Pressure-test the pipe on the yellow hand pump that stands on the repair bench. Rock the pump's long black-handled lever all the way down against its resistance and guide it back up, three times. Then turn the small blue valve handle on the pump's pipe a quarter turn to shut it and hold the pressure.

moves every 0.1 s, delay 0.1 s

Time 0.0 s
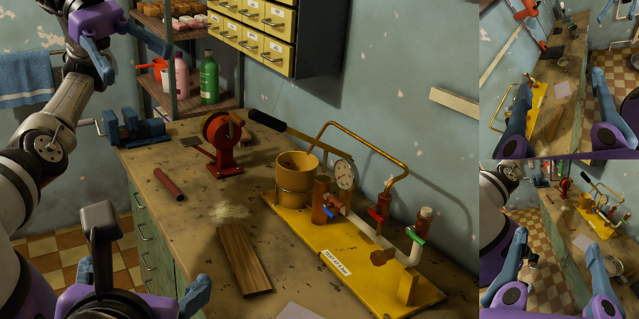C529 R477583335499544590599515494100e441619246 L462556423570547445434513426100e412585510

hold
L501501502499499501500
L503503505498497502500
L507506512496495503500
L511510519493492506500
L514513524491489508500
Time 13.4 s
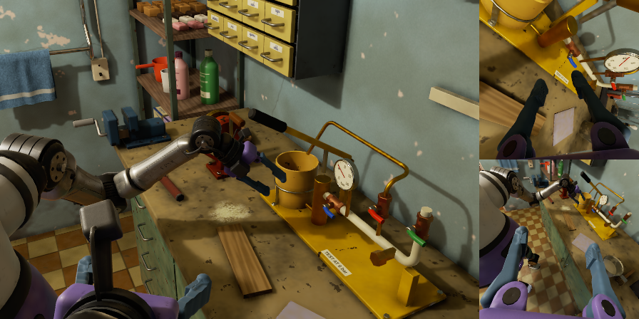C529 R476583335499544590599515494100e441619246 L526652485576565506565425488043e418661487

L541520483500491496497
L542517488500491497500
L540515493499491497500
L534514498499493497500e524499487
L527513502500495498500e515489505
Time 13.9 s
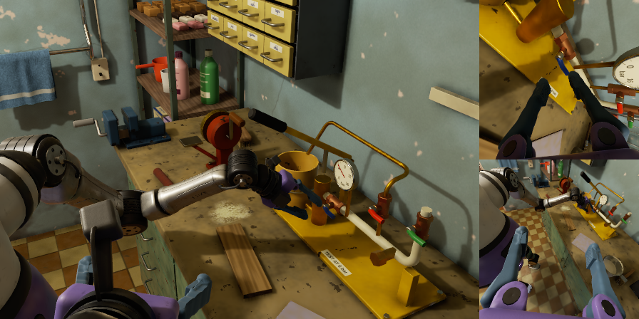C529 R477583335499544590599515494100e441619246 L548663477578560518561421499034e434666476

L520512505e510487510
L514510506e507492505
L509506505e504497501
L505503503e503499500
L502502501e501499500
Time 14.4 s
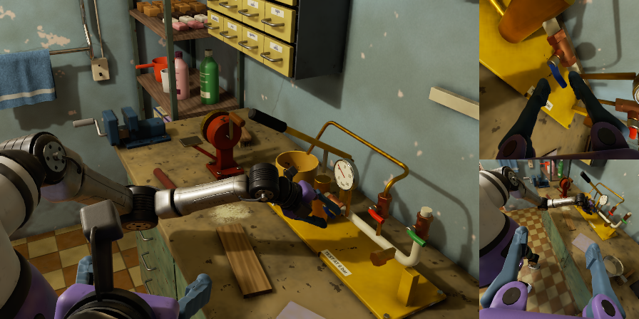C529 R477584335499544590599515494100e441619246 L558669478578559521560420502034e440662477

hold
hold
L500500501500500500496
L501500501
L502501501
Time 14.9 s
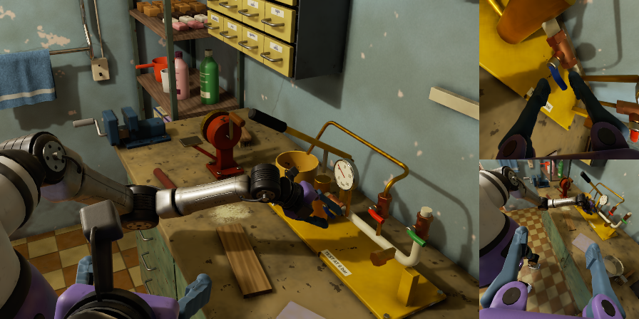C529 R477583335499544590599515494100e441619246 L559669478578559521560420502033e440661477

hold
L501501500
L500500500500500500470
hold
hold
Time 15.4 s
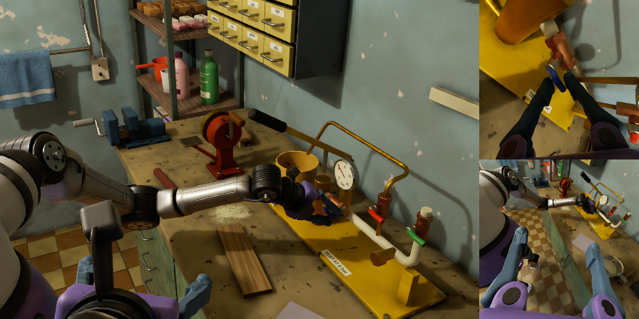C529 R477584335499544590599515494100e441619246 L560669479579558521559419502013e441661477

hold
hold
L497502499504501502500e497493511
L497505499507503503500e497484521
L497508499511505504500e498473530
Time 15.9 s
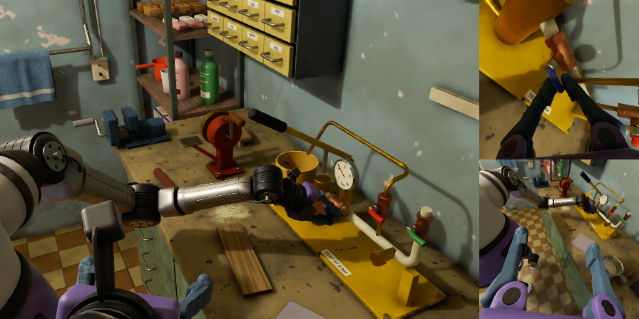C529 R477584335499544590599515494100e441619246 L561670479578558523559420501010e441660478

L496511500515506505500e501461535
L495512501517506507500e505456532
L495512501517506508500e509457524
L494512502516506509500e510462517
L494512503516506510500e509468512
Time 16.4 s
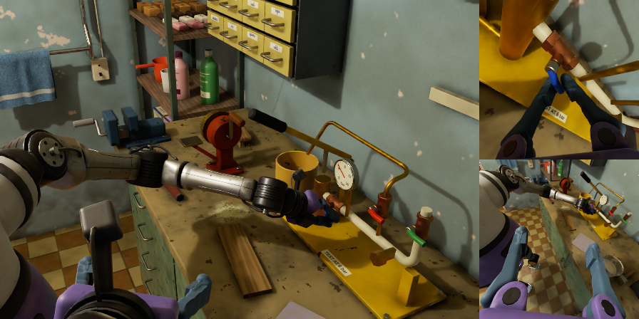C529 R476583335499544590599515494100e441619246 L561673480576556533564427475008e444641492

L493512504516506510500e510474507
L492511504515505510500e509479504
L491510505515505511500e507485502
L491510506515505511500e507489500
L490509506515504511500e505491500
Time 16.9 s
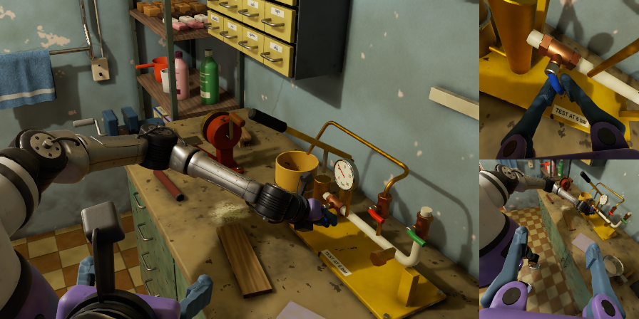C529 R477584334499544590599515494100e441619246 L560675482572555542569445453006e450628495

L489508507515504512500e505494499
L489507508515504512500e503496499
L489506508514504512500e503497499
L488505508514504513500
L488504509514504513500
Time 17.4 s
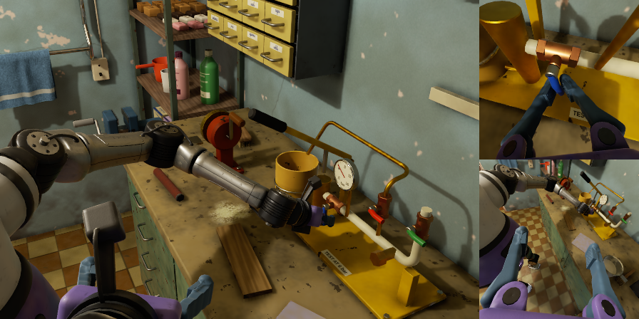C529 R477584334499544590599515494100e441619246 L559677486566554552572476434005e454626493

L488503508513504513500
L488502508511503512500
L488501506508502509500
L489501505505501506500
L489501504503500504500
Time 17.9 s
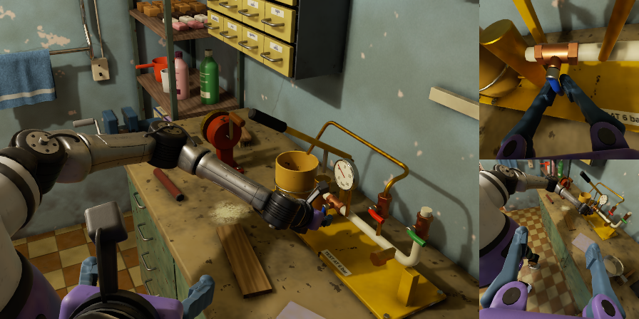C529 R477584335499544590599515494100e441619246 L558678488561554558569501427004e456625492

hold
hold
L495500501500500501528
L499499499500500500530
L497497496
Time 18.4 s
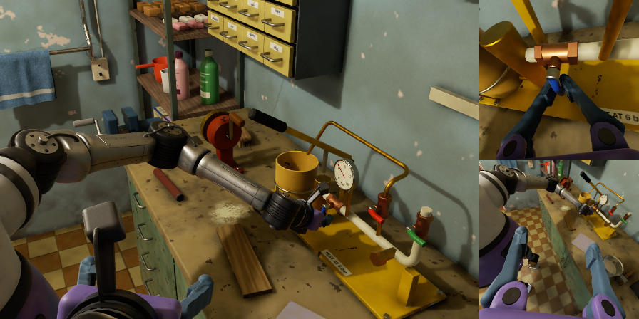C529 R477584335499544590599515494100e441619246 L558678488561553559568503427004e456625492

L493493492500500500540
L486489486
L480485479500500500524
L475483474
L473484471500500500531
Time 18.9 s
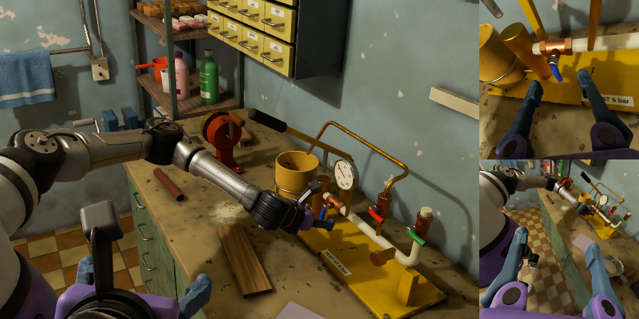C529 R476583335499544590599515494100e441619246 L550672481561553559568502427072e454624494

L473486472e498494503
L476489475500500501514
L483492482
L490496489
L495499495
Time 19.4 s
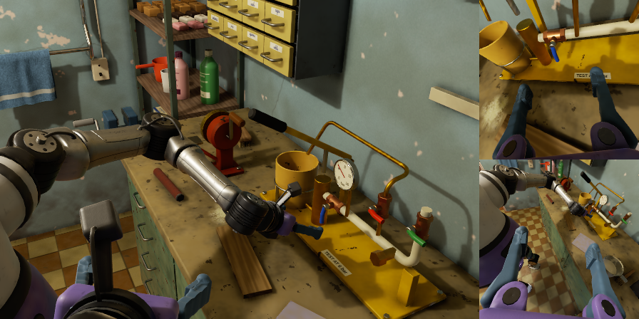C529 R476583335499544590599515494100e441619246 L538666468561554559568503427100e453622495

hold
L500500500
hold
hold
hold
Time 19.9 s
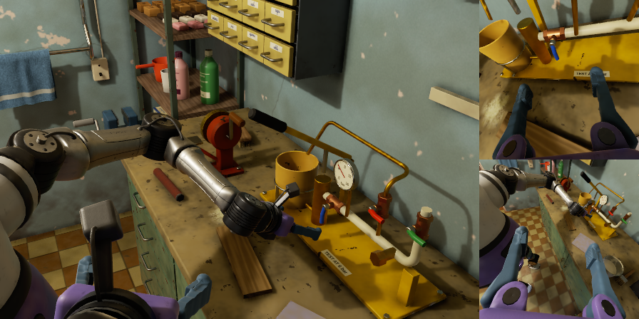C529 R476583335499544590599515494100e441619246 L537666467560554559568503427100e453622495

hold
hold
hold
hold
hold
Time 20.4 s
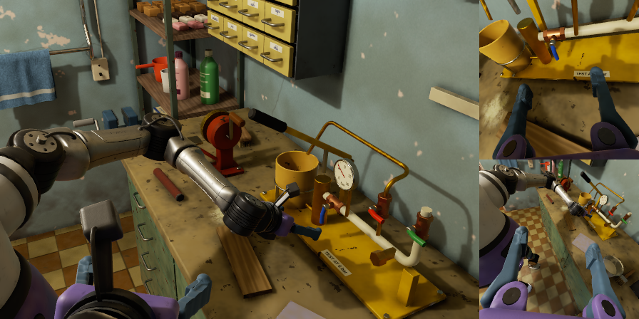C529 R477583335499544590599515494100e441619246 L537666467560554559568503427100e453622495

done
